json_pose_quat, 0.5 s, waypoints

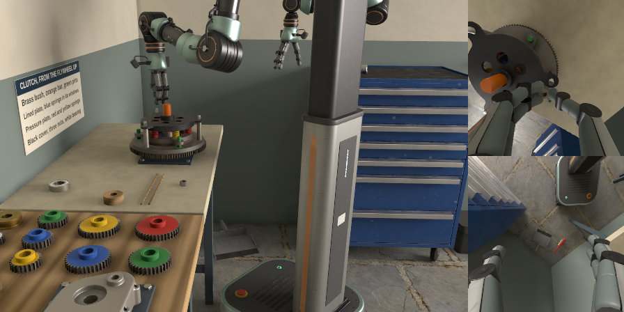R 301 -338 227, 0 0 -100, 0 100 0, 126, tips 0 -75 146, 12 74 147, -12 74 147. L 354 298 165, -7 3 -100, 94 -33 -7, 6, tips 0 11 144, 12 -11 146, -12 -11 145. Base. Camera -769 1173 455, 64 -70 -32, -74 -67 1
{"right": {"position": [0.301, -0.338, 0.227], "rotation": [0.001, 0.000, 1.000, -0.001], "gripper": 0.126, "thumb": [0.000, -0.075, 0.146], "index": [0.012, 0.074, 0.147], "middle": [-0.012, 0.074, 0.147]}, "left": {"position": [0.354, 0.298, 0.165], "rotation": [0.031, -0.817, -0.576, 0.021], "gripper": 0.006, "thumb": [0.000, 0.011, 0.144], "index": [0.012, -0.011, 0.146], "middle": [-0.012, -0.011, 0.145]}, "base": [0.000, 0.000, 0.000]}

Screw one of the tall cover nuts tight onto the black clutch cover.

{"right": {"position": [0.302, -0.338, 0.227], "rotation": [-0.001, 0.000, 1.000, 0.000]}, "left": {"position": [0.367, 0.298, 0.145], "gripper": 0.000, "thumb": [0.000, -0.004, 0.137], "index": [0.012, 0.001, 0.140], "middle": [-0.012, 0.000, 0.140]}}
